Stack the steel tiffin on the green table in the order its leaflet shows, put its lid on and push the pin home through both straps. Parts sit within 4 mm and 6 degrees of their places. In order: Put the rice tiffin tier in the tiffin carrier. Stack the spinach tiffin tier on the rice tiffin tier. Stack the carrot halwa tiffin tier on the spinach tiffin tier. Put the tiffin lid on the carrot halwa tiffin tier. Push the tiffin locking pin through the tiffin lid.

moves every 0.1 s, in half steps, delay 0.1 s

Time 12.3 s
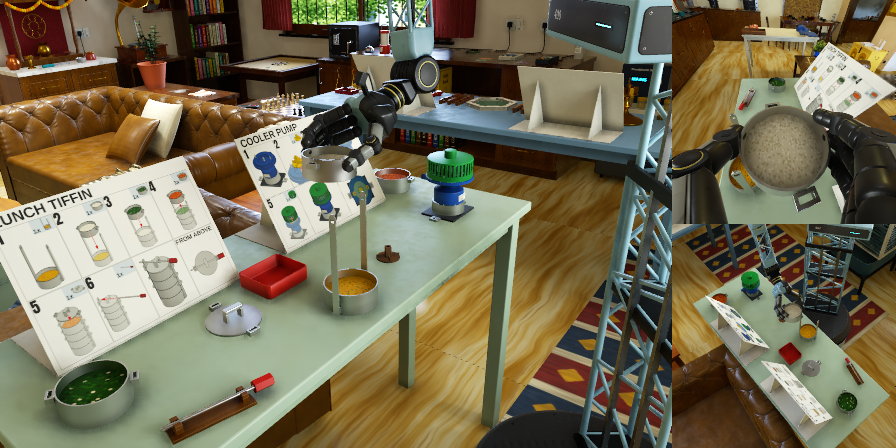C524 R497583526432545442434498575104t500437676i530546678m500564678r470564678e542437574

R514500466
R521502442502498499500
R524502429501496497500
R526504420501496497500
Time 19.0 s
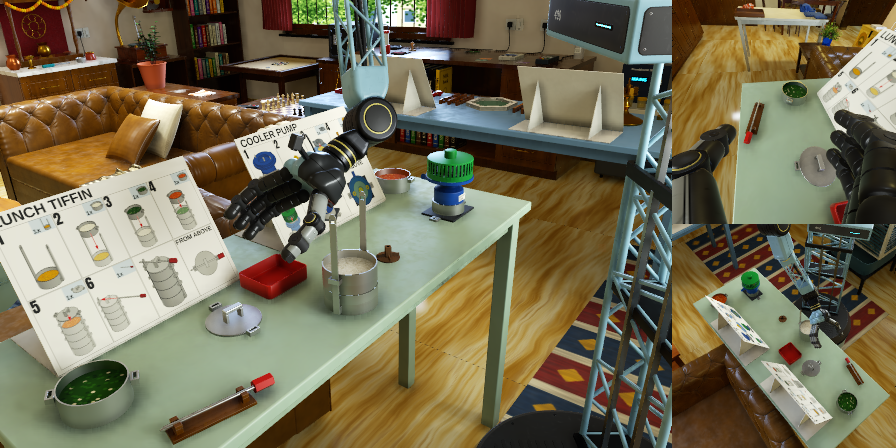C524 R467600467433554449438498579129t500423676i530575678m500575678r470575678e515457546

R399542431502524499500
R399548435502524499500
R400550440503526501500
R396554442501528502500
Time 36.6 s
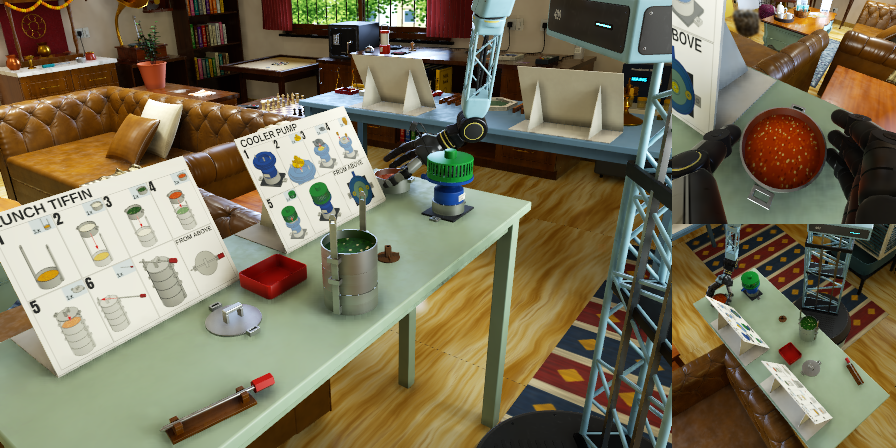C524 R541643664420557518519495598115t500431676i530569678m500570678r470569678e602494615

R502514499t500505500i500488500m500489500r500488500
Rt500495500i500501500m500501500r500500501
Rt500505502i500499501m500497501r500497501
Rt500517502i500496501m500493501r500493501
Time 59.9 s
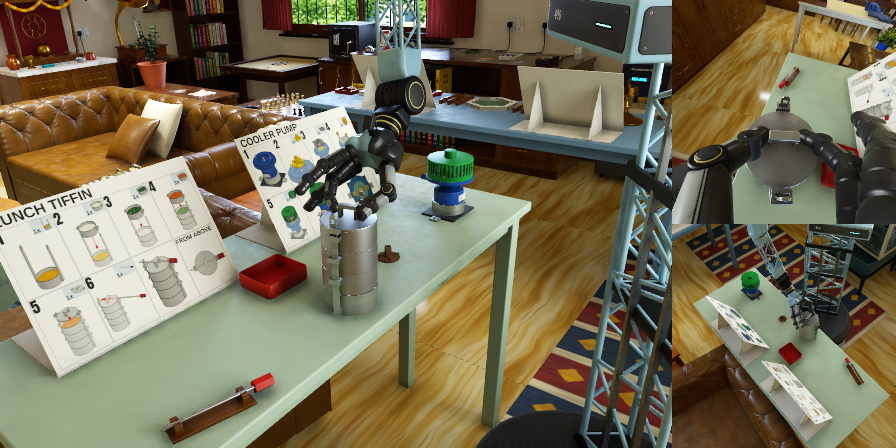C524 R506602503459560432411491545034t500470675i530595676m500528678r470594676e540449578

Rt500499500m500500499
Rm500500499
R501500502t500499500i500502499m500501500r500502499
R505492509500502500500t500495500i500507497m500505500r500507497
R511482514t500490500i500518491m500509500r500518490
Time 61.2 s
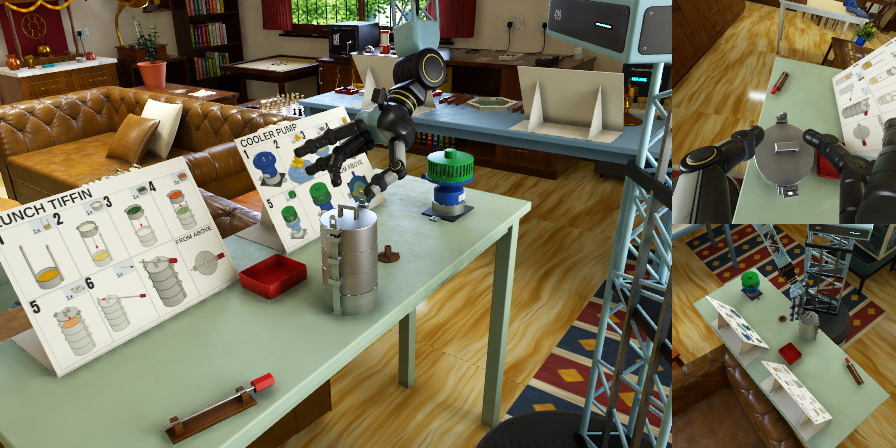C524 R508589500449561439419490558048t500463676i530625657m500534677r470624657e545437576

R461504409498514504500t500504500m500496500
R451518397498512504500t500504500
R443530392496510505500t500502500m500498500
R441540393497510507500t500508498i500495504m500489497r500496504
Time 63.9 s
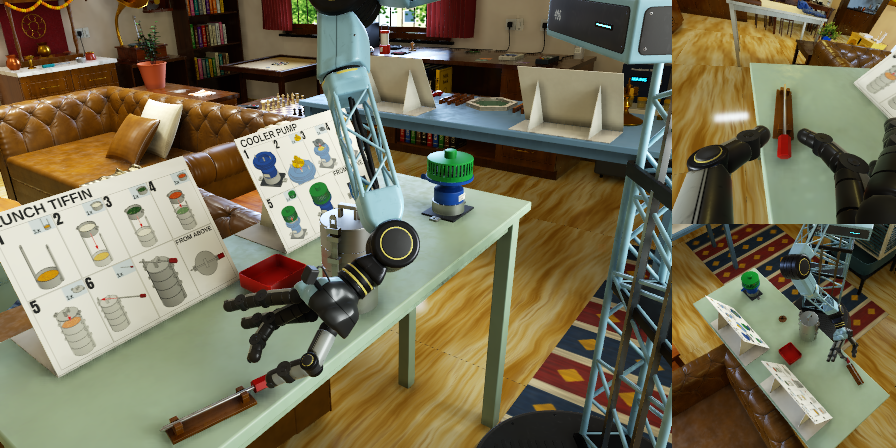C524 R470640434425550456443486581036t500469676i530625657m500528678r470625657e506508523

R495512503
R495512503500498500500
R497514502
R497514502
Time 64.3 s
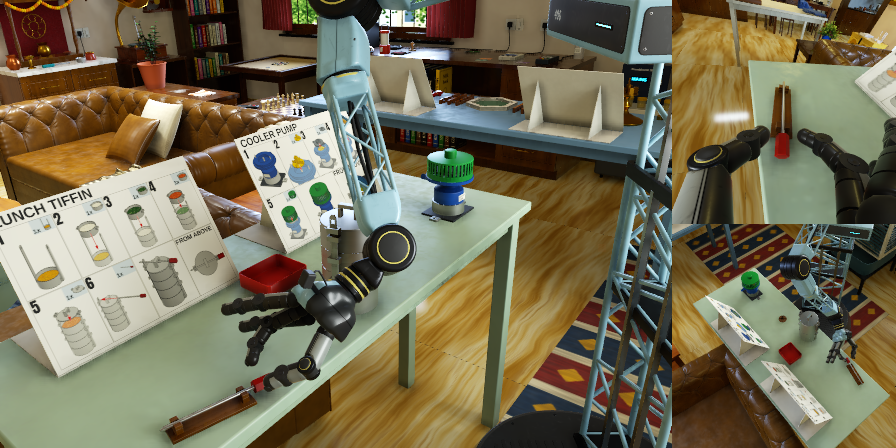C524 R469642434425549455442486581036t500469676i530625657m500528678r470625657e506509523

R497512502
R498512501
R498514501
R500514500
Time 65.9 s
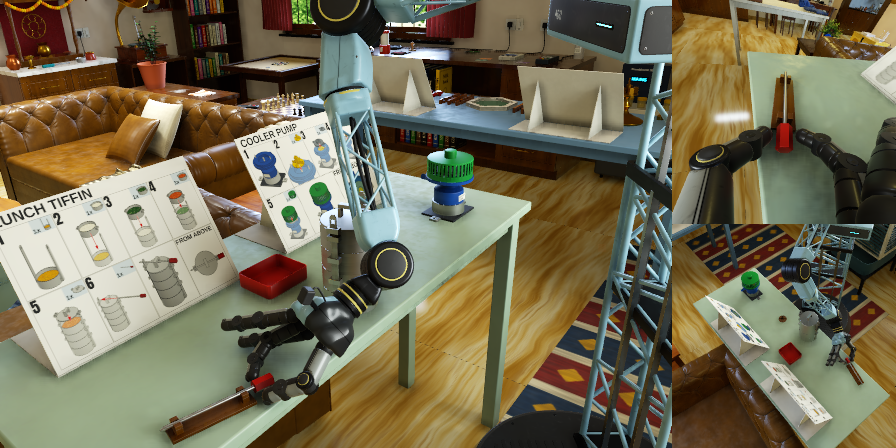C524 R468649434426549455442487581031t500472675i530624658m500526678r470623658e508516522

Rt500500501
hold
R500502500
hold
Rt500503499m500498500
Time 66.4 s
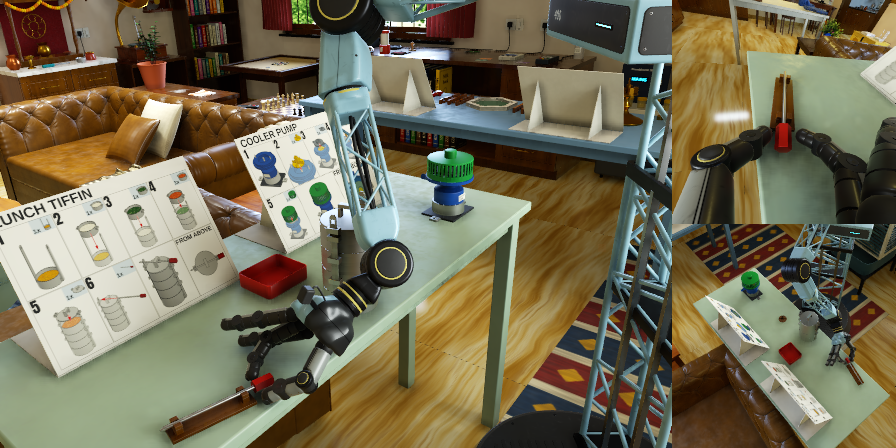C524 R468649435426549455442486581031t500472676i530623658m500526678r470623658e507515522

Rt500506499m500496500
Rt500506500
Rm500496500
Rt500504500m500496500
Rt500505500m500496500
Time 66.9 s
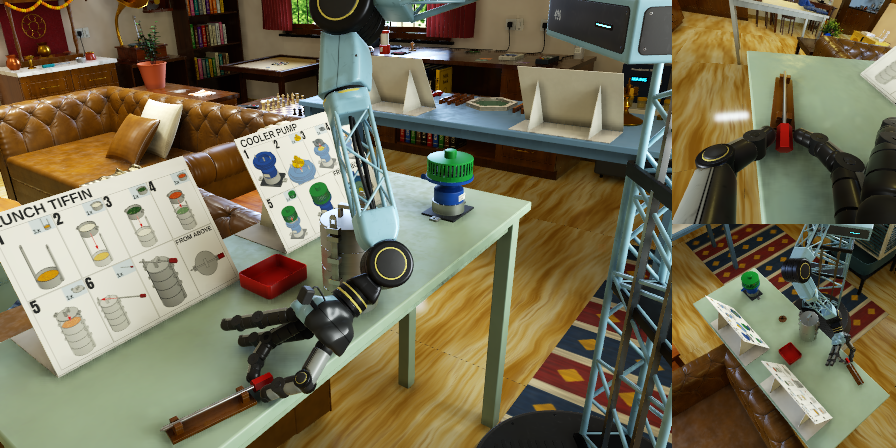C524 R468649435426550455442486581021t500477676i530623658m500522678r470623658e507515522

Rt500502500m500496500
Rt500506498i500500499m500491497r500500499
Rt500514494i500497502m500478491r500497503
Rt500522490i500494505m500467484r500493505
R500498500i500493505m500468484r500492506
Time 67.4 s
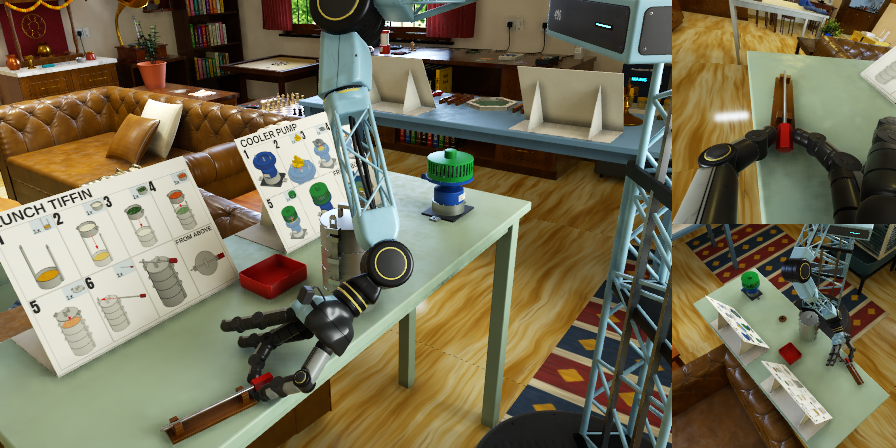C524 R468649435426550455442486581016t500480676i530620661m500519678r470621661e507515522

R500488500t500522490i500494504m500469484r500492506
R500484500i500496503m500469485r500492505
Ri500499500r500492505
Rt500521491r500492505
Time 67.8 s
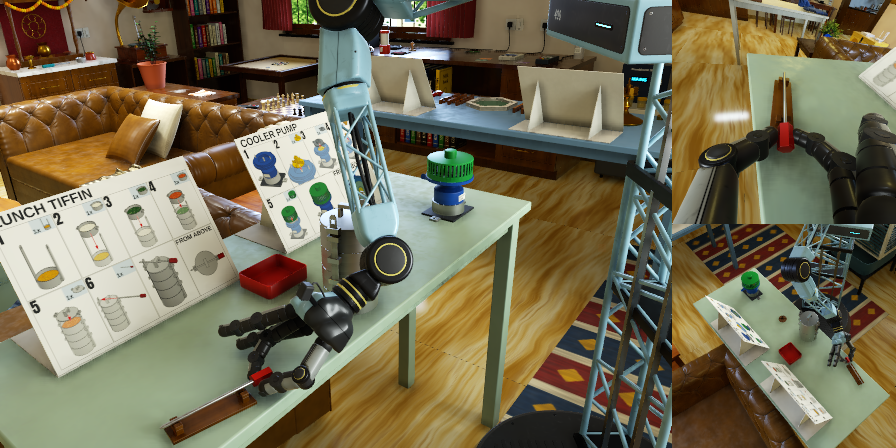C524 R468647435426550455442486581013t500482675i530607671m500518677r470612667e507513522

Ri500501499r500492505
Rr500492505
hold
hold
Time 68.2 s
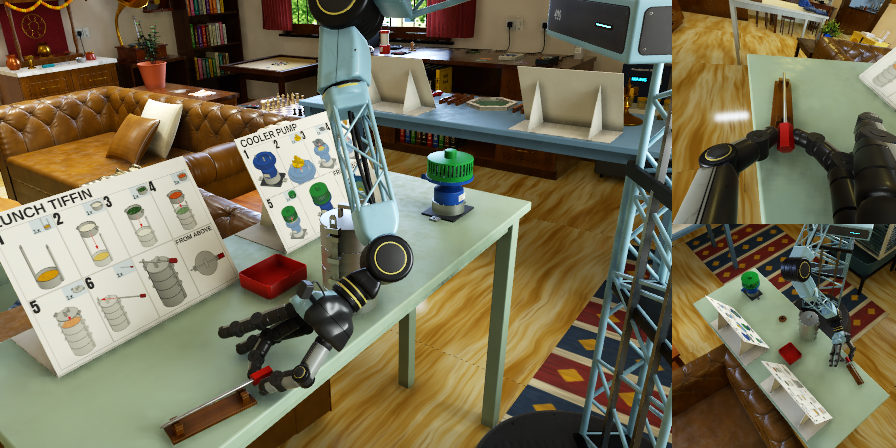C524 R468647435426550455442486581013t500482675i530603673m500518677r470602673e507513522

hold
R500498500
R501488502
R504472502
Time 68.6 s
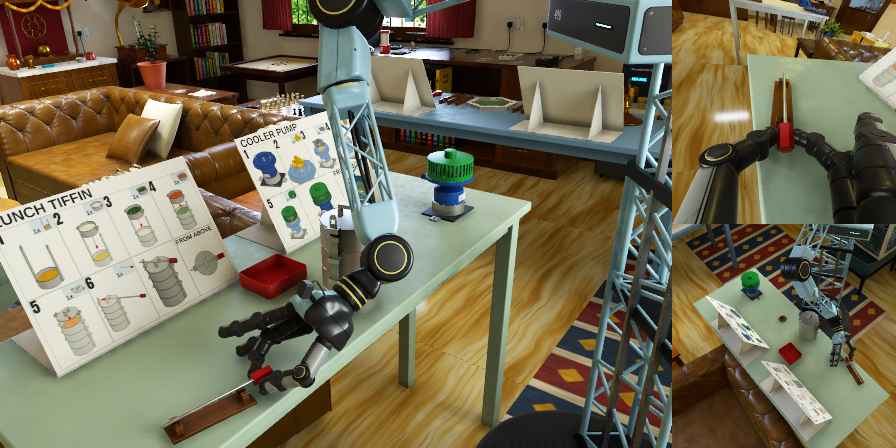C524 R468646435426550455442486581013t500482675i530603673m500518677r470599675e507513522

R507446507501500502500
R515422512504500502500
R522402524505502504500
R529394536506502506500
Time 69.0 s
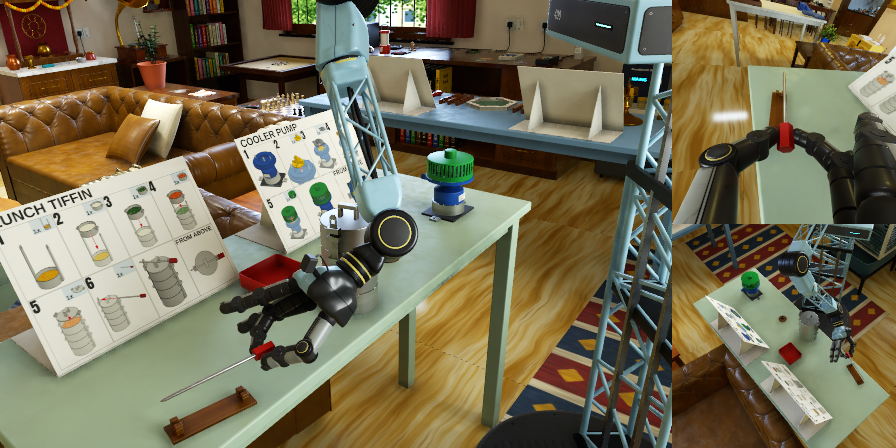C524 R470633437425550456443484580013t500482675i530603673m500518677r470599675e506504525

R534392547507502507500
R537396557507502507500
R537404569506502506500
R539414579506502506500
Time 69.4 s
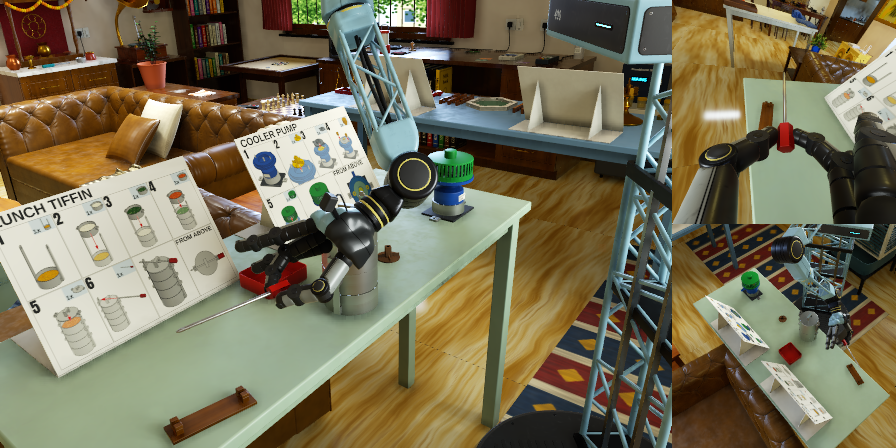C524 R478611447422548460445478581013t500482675i530603673m500518677r470599675e506484532

R539426591507500507500
R541436597505500509500
R542448606504500507500
R542458610503500505500e547438569
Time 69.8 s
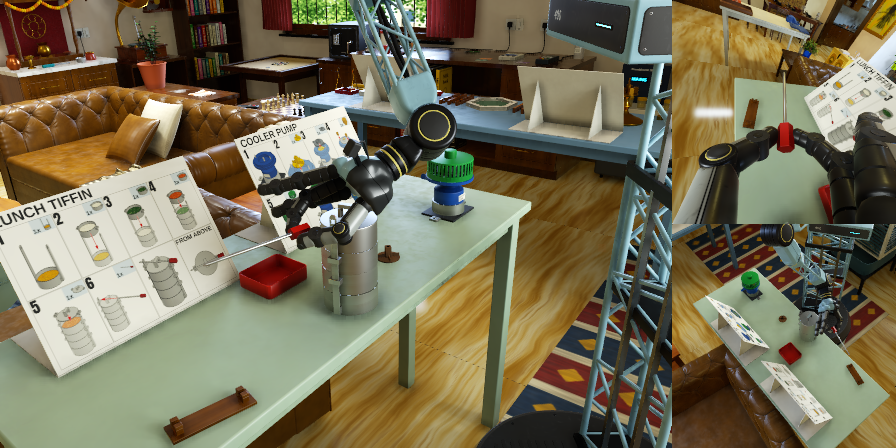C524 R486595466420547463446472580013t500482675i530603673m500518677r470599675e512467545

R542466615505498504500
R542474615506498506500
R543482617504498507500
R544488618503498505500
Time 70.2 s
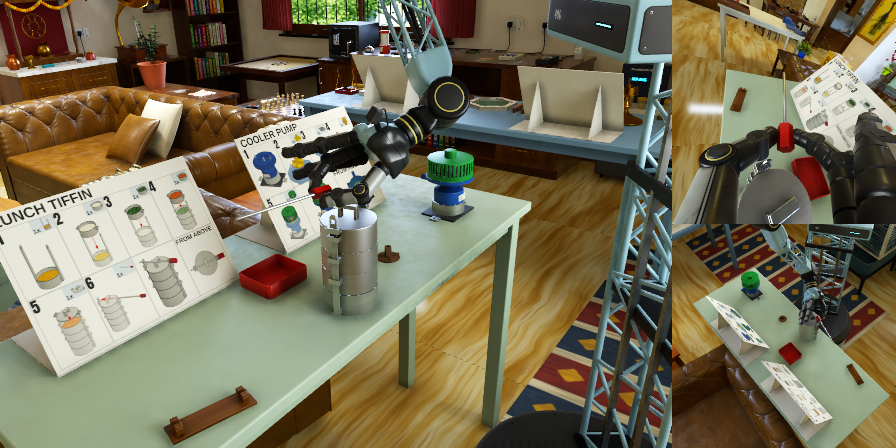C524 R495588490419546464447467578013t500482675i530603673m500518677r470599675e523455559

R546494620503498505500
R548500616505496504500
R551506614505496504500
R553510613505496504500e561488554
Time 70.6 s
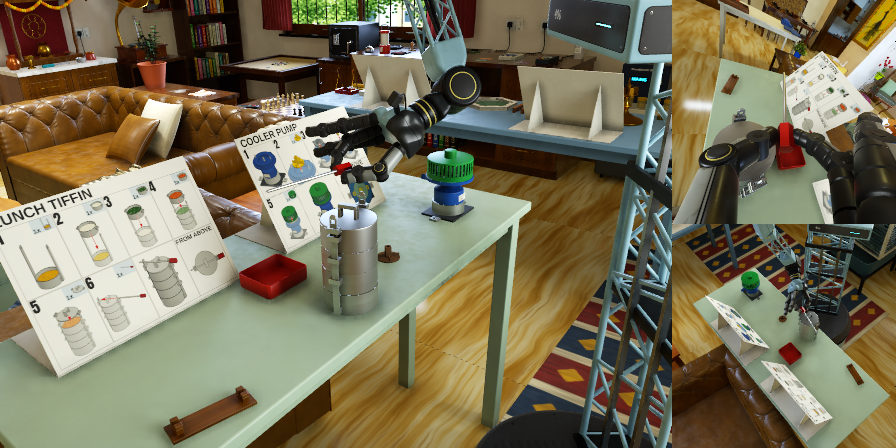C524 R505586515418544463446463575013t500482675i530603673m500518677r470599675e537449574

R556518611503494505500e555494551
R560522609505494504500
R565528606505492504500
R567532602503488505500
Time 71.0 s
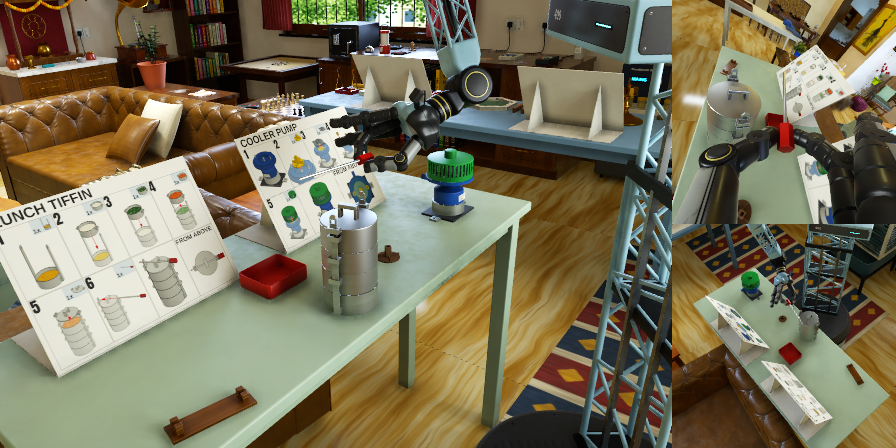C524 R518589538419543461444459572013t500482675i530603673m500518677r470599675e549449585

R567538597504482507500
R563542588506478506500
R551542567506472506500
R538538547506466506500
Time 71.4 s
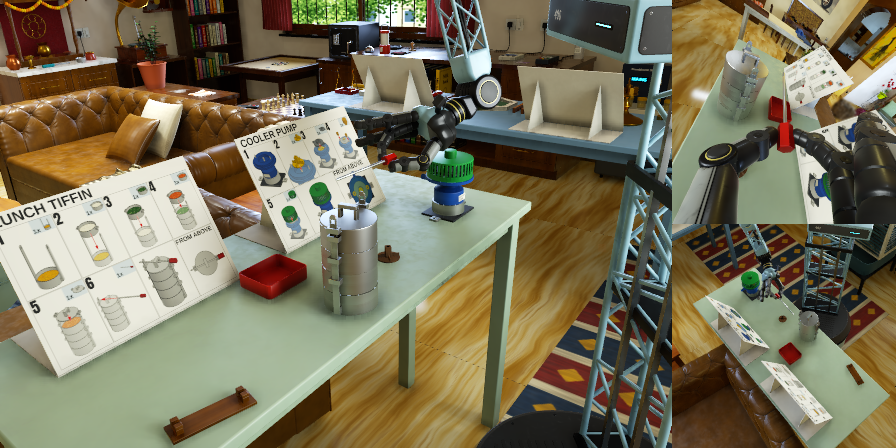C524 R532597557423541451436454562013t500482675i530603673m500518677r470599675e558456594

R519530523503466505500
R505520509502470503500
R499512498501478502500
R498506497501488502500
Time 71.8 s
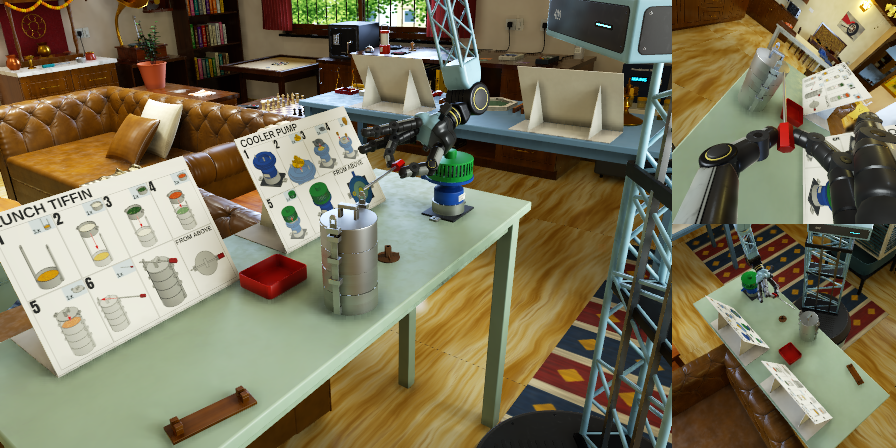C524 R536602562435540435425451545013t500482675i530603673m500518677r470599675e557463595

hold
hold
hold
hold
hold
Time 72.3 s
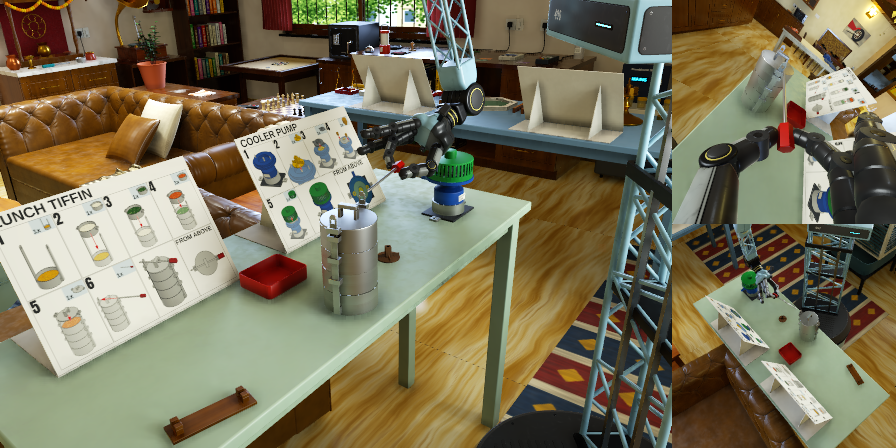C524 R536602561437540434424450542013t500482675i530603673m500518677r470599675e555463594

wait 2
R499502498500498500500
R496502493
R494504490
R494504490
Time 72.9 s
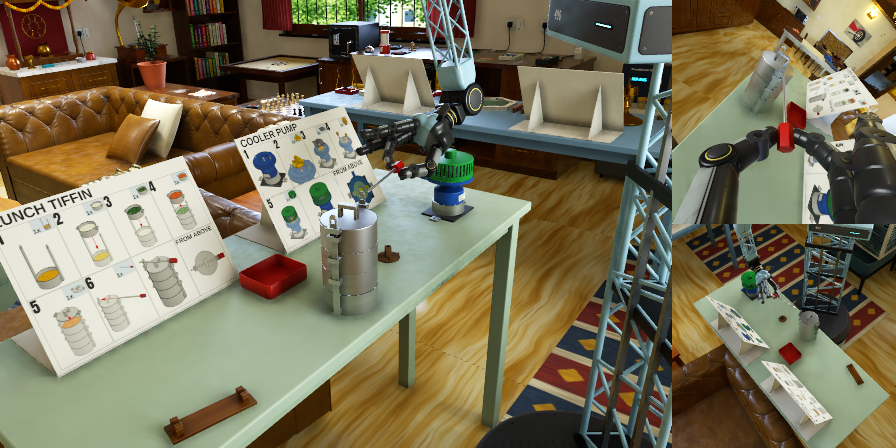C524 R535603560437540433424450542013t500482675i530603673m500518677r470599675e555463594

R496504490
R496504490
R495504489
R494504490
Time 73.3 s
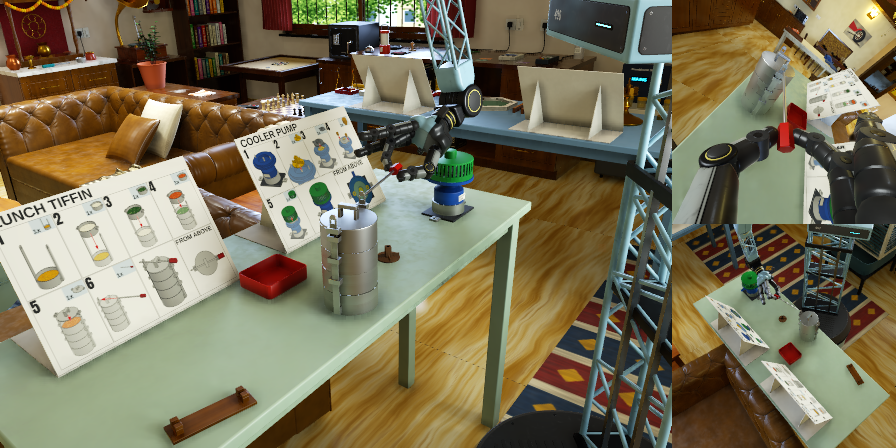C524 R534603558437540433424450542013t500482675i530603673m500518677r470599675e554464593

R494504490500498500500
R495504489
R495502489
R495502489
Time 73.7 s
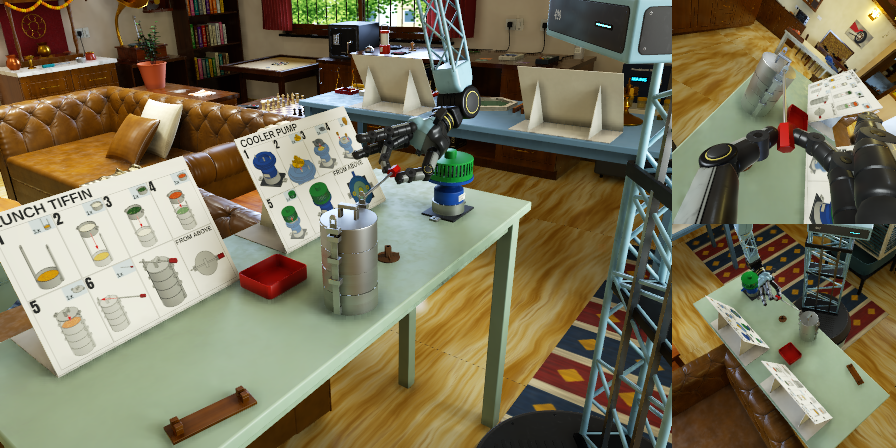C524 R533603556438540432424450541013t500482675i530603673m500518677r470599675e553464592

R495500489
R495502489
R495502489
R495502489
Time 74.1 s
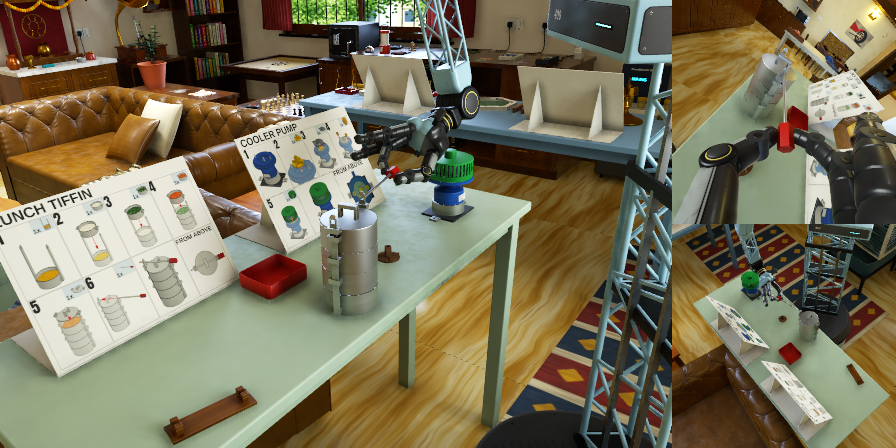C524 R532603554438540432424450541013t500482675i530603673m500518677r470599675e552464592

R495500491
hold
R500502500
hold
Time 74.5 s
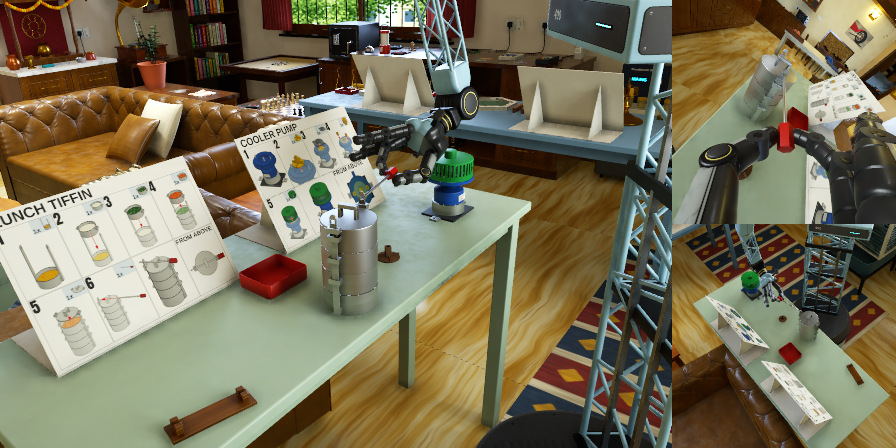C524 R531603552438540432424450541013t500482675i530603673m500518677r470599675e551463591

hold
hold
R492500484504502502500
R484500466506502506500
R478500453507502507500
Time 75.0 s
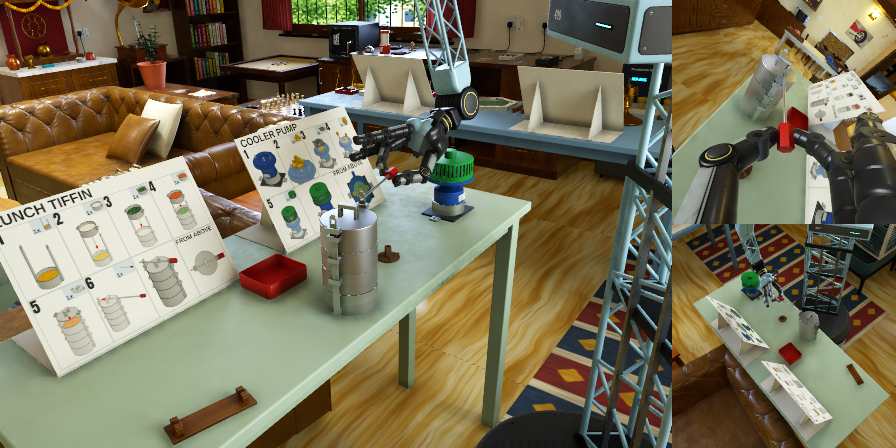C524 R531603552437540433424449541013t500482675i530603673m500518677r470599675e551463591

R476500449505500509500
R475500447505500509500
R476504449505500509500
R475504447504500510500
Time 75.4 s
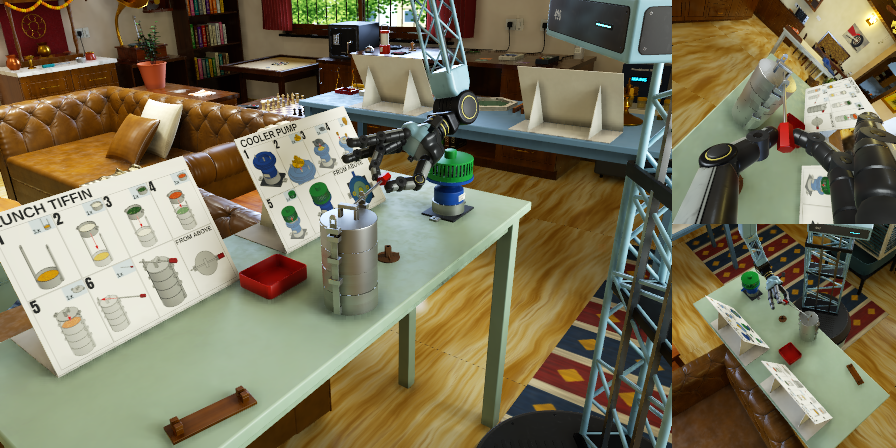C524 R526603541435539435428443539013t500482675i530603673m500518677r470599675e548463589

R477504451504500510500
R480504456502500508500
R484504466501500506500
R489502479500500504500
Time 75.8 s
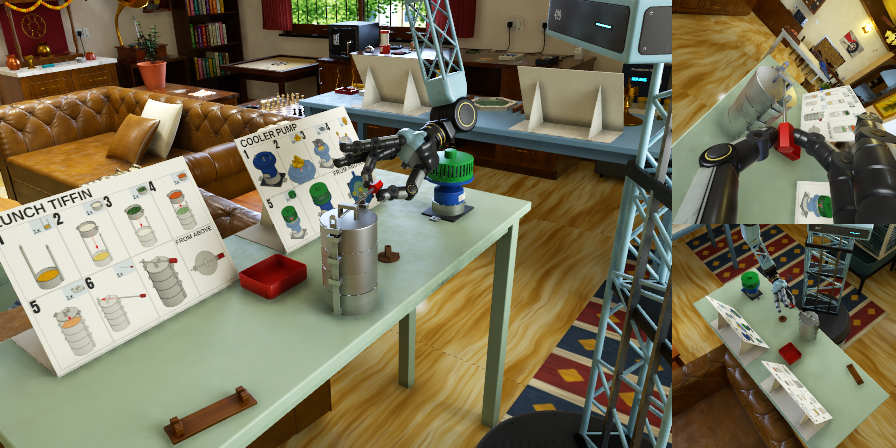C524 R521604531432536436431437537013t500482675i530603673m500518677r470599675e545466587

hold
R501502497
hold
hold
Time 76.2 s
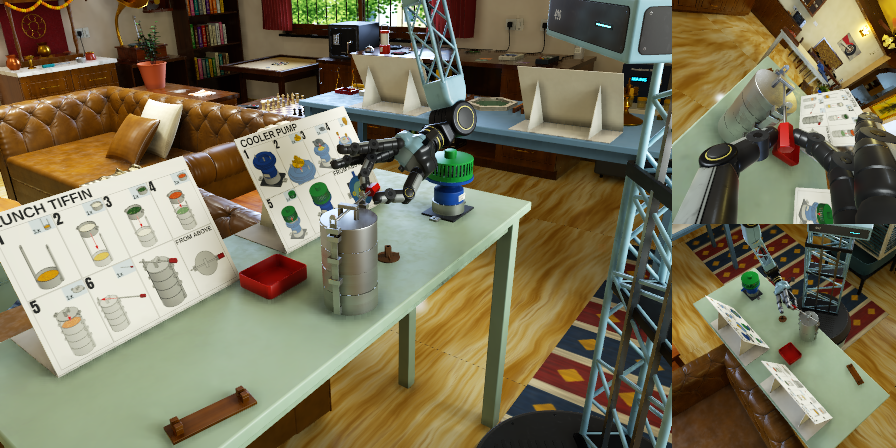C524 R519604528431535436433436537013t500482675i530603673m500518677r470599675e545467587

hold
R500500500
R496500498
R496502493
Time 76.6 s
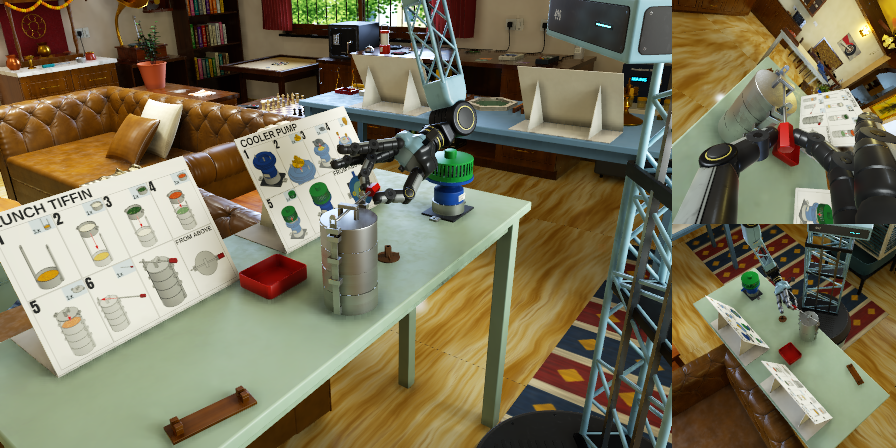C524 R519603528431535436433436537013t500482675i530603673m500518677r470599675e545467587

R495502491
R496502490
R495502489
R495502489
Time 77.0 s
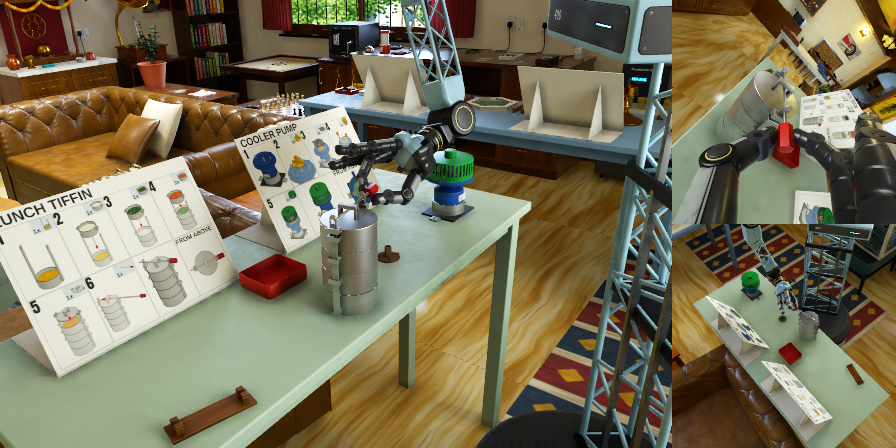C524 R518603526432535436433436537013t500482675i530603673m500518677r470599675e544467586

R494502490
R495502489
R495502489
R495502489
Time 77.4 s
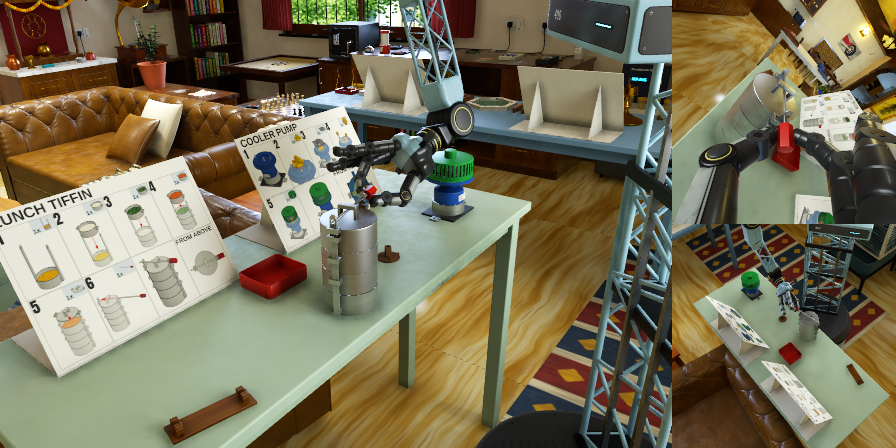C524 R517604524431535436433436537013t500482675i530603673m500518677r470599675e543468585

R495502489
R495502489t500520491m500468484
R494502490
R496502493
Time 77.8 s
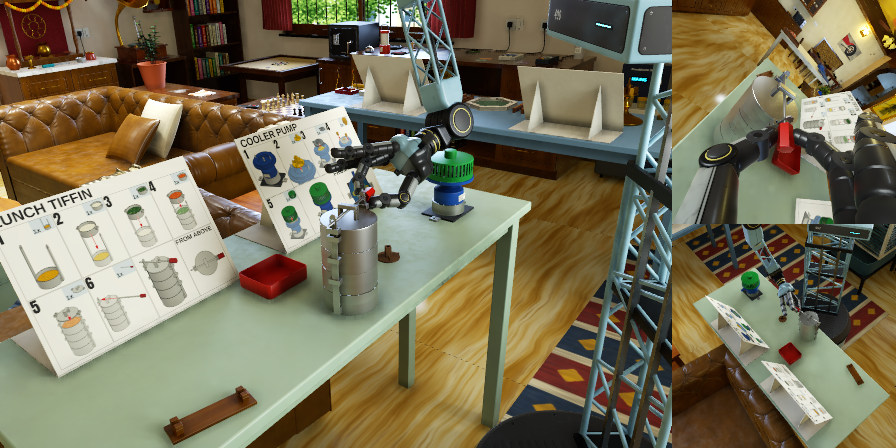C524 R516604522431535436433436537013t500482675i530603673m500518677r470599675e542468585

hold
hold
Rt500518492i500505497m500471486
R499502498t500508497i500502499m500486495
Rt500499500i500501500m500499500
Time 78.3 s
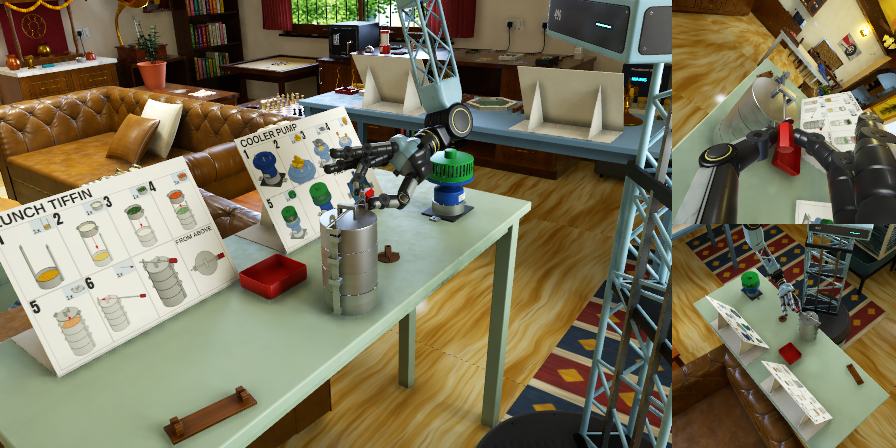C524 R516604521431535436433436537013t500482675i530605673m500518677r470599675e541468584

Ri500498501m500501500
hold
Rt500499500i500498501
Rt500497500i500501500m500501500r500503498
Rt500496500m500502500
Rt500496500m500503500
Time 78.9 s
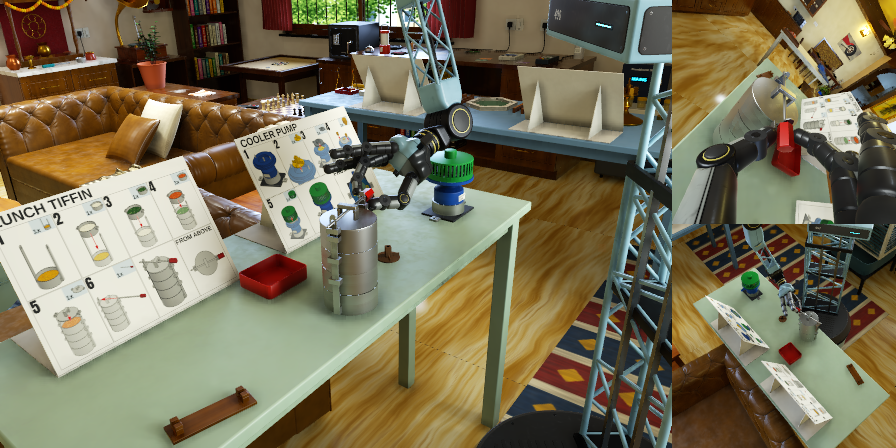C524 R516604521431535436433436537019t500478675i530603673m500521678r470600674e541468584

Ri500502499m500501500
Ri500504497r500504498
R506500510t500496500i500512492m500503500r500513492
R513498525t500493500i500508494m500508500r500516489
